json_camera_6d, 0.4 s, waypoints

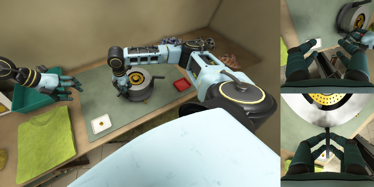R -100 -26 599, -1 54 84, 85 45 -28, 3, tips 19 -8 130, 19 11 131, -19 10 131, -19 -9 131. L -306 -10 470, 41 27 87, 79 -58 -20, 52, tips 19 34 131, 19 -34 131, -19 -34 131, -19 34 131. Base. Head -34 59. Camera 665, 0 -51 -86
{"right": {"position": [-0.100, -0.026, 0.599], "rotation": [0.534, -0.709, 0.462, 0.846, 0.453, -0.282], "gripper": 0.003, "thumb": [0.019, -0.008, 0.130], "index": [0.019, 0.011, 0.131], "middle": [-0.019, 0.010, 0.131], "ring": [-0.019, -0.009, 0.131]}, "left": {"position": [-0.306, -0.010, 0.470], "rotation": [-0.457, -0.766, 0.452, 0.787, -0.585, -0.196], "gripper": 0.052, "thumb": [0.019, 0.034, 0.131], "index": [0.019, -0.034, 0.131], "middle": [-0.019, -0.034, 0.131], "ring": [-0.019, 0.034, 0.131]}, "base": [0.000, 0.000, 0.000], "head": [-0.591, 1.030]}

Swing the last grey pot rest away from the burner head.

{"right": {"position": [-0.100, -0.022, 0.606], "rotation": [0.533, -0.709, 0.461, 0.846, 0.452, -0.283], "gripper": 0.000, "thumb": [0.019, -0.001, 0.127], "index": [0.019, -0.002, 0.125], "middle": [-0.019, -0.003, 0.125], "ring": [-0.019, 0.003, 0.125]}, "left": {"position": [-0.305, -0.010, 0.470], "rotation": [-0.457, -0.766, 0.452, 0.787, -0.585, -0.196], "gripper": 0.053, "thumb": [0.019, 0.034, 0.131], "index": [0.019, -0.034, 0.132], "middle": [-0.019, -0.034, 0.132], "ring": [-0.019, 0.034, 0.132]}, "base": [0.000, 0.000, 0.000], "head": [-0.591, 1.029]}
